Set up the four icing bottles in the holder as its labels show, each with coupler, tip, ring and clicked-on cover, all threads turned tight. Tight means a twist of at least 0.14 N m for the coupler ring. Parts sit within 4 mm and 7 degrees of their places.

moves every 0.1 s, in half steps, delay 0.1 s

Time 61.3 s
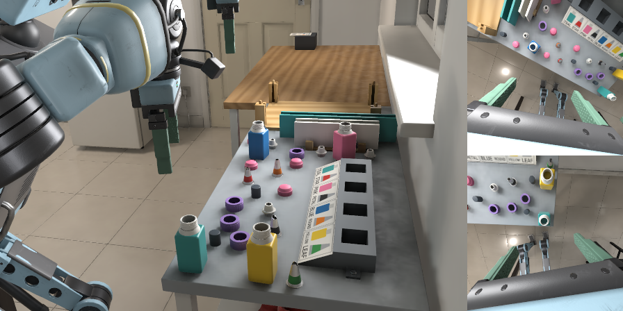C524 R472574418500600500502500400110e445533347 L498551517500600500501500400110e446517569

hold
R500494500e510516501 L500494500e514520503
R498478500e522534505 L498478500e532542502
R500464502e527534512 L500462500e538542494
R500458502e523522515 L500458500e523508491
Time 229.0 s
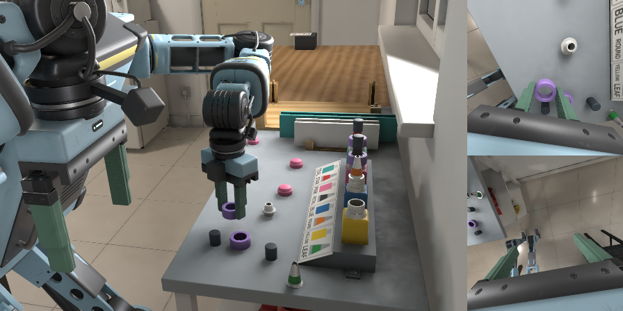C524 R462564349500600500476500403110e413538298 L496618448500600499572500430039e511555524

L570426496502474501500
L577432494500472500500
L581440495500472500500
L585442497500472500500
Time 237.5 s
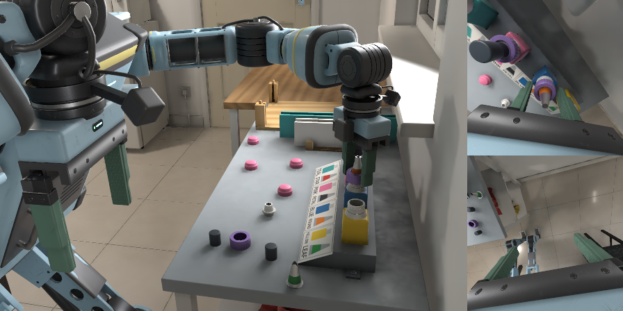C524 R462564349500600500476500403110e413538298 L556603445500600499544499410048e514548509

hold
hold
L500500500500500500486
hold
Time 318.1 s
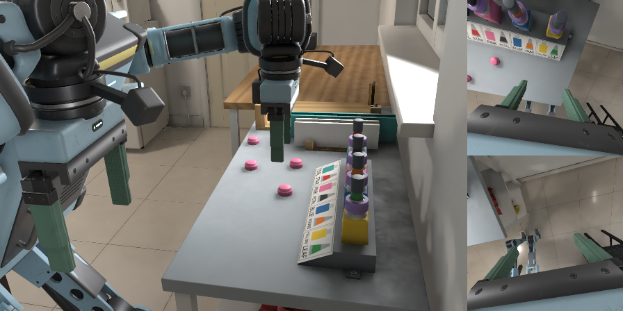C524 R462564349500600500476500403110e413538298 L519580431500600500474500403070e513539506

hold
hold
hold
hold
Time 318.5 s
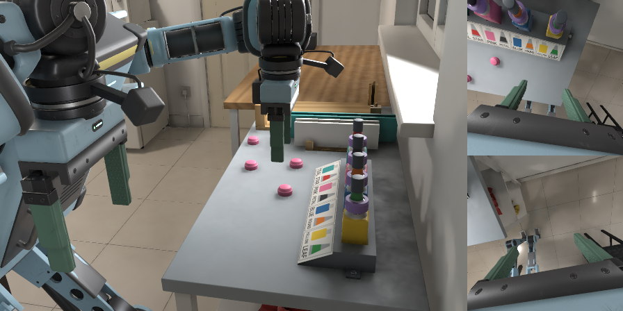C524 R462564349500600500476500403110e413538298 L519580431500600500474500403070e513539506

done
